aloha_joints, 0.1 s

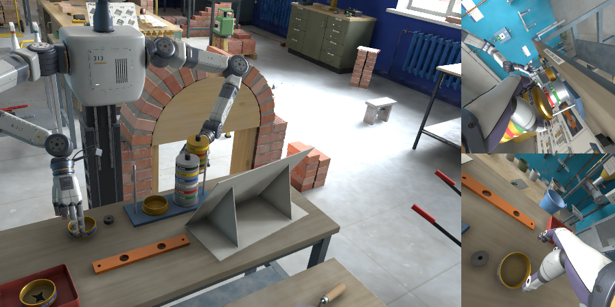R joints 84 55 -107 107 40 -56 78, 574 -254 80, 1 -1 -100, 100 -8 1, 96, tips 15 -12 123, 24 106 124, 6 107 126, -10 41 66, -21 39 60. L joints 44 77 -94 117 -127 -27 97, 453 211 92, 94 -26 -21, 26 96 0, 75, tips 14 -3 124, 23 -93 125, 5 -93 126, -11 -93 122, -26 -93 108. Torso joints 777. Base. Camera 1555 -395 856, -72 50 -49, 52 85 10
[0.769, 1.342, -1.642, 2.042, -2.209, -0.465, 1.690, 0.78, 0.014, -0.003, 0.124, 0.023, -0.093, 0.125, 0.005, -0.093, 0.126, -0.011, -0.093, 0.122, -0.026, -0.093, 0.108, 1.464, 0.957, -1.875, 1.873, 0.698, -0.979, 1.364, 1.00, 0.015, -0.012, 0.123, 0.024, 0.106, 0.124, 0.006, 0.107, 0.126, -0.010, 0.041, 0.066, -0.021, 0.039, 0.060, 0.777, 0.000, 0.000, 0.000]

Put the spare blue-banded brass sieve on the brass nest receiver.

[0.767, 1.341, -1.641, 2.042, -2.205, -0.466, 1.685, 0.62, 0.010, -0.039, 0.119, 0.022, -0.073, 0.125, 0.005, -0.084, 0.125, -0.012, -0.088, 0.122, -0.026, -0.095, 0.107, 1.452, 0.970, -1.909, 1.946, 0.649, -0.952, 1.378, 1.00, 0.015, -0.012, 0.123, 0.024, 0.105, 0.124, 0.006, 0.107, 0.126, -0.010, 0.041, 0.065, -0.021, 0.039, 0.060, 0.778, 0.000, 0.000, 0.000]
